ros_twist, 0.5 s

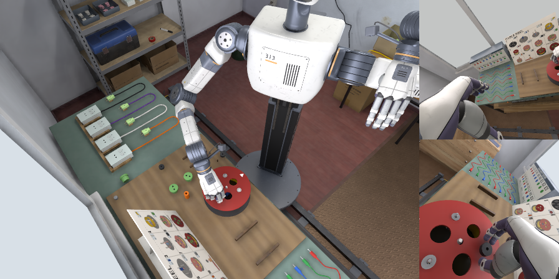R 489 -102 105, -1 -1 -100, 54 84 -1, 33, tips 15 23 124, 24 71 126, 6 70 125, -9 40 65, -21 39 59. L 250 299 568, 0 0 -100, -100 0 0, 96, tips 15 12 123, 21 -106 124, 4 -106 125, -13 -107 122, -28 -104 102. Base. Camera 908 164 1177, -49 -32 -81, -46 89 -7

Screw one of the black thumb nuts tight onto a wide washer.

right_twist: {linear: {x: 0.001, y: 0.000, z: 0.000}, angular: {x: 0.00, y: 0.00, z: 1.98}}
right_gripper: {position: 0.020}
right_thumb: {thumb_x: 0.000, thumb_y: 0.009, thumb_z: 0.000}
right_index: {index_x: -0.001, index_y: -0.017, index_z: 0.000}
right_middle: {middle_x: 0.000, middle_y: -0.014, middle_z: 0.000}
right_ring: {ring_x: 0.000, ring_y: 0.000, ring_z: 0.000}
right_little: {little_x: 0.000, little_y: 0.000, little_z: 0.000}
left_twist: {linear: {x: 0.000, y: 0.000, z: 0.000}, angular: {x: 0.00, y: 0.00, z: 0.00}}
left_gripper: {position: 0.096}
left_thumb: {thumb_x: 0.000, thumb_y: 0.000, thumb_z: 0.000}
left_index: {index_x: 0.000, index_y: 0.000, index_z: 0.000}
left_middle: {middle_x: 0.000, middle_y: 0.000, middle_z: 0.000}
left_ring: {ring_x: 0.000, ring_y: 0.000, ring_z: 0.000}
left_little: {little_x: 0.000, little_y: 0.000, little_z: 0.000}
cmd_vel: {linear: {x: 0.000, y: 0.000}, angular: {z: 0.000}}
